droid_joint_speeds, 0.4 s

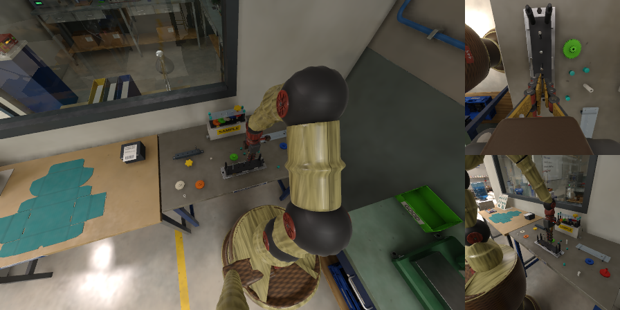R joints 10 2 37 108 0 32 -98, 468 -76 107, -1 0 -100, 100 -3 -1, 4. Torso joints 273. Base. Camera 43 169 891, 51 -17 -84, -31 -95 0

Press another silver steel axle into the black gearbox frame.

[0.00, 0.06, 0.04, -0.02, 0.00, -0.08, 0.00, 1.00, 0.000, 0.000, 0.000, 0.000]
